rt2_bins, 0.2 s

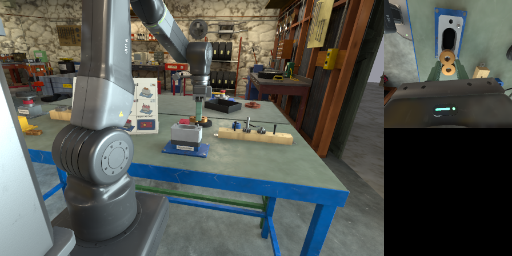R 437 -169 148, 0 -1 -100, 99 16 0, 35. Base. Camera -264 -262 367, 92 15 -36, 17 -98 2

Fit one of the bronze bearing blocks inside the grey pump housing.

0 127 153 127 128 128 103 200 128 128 128
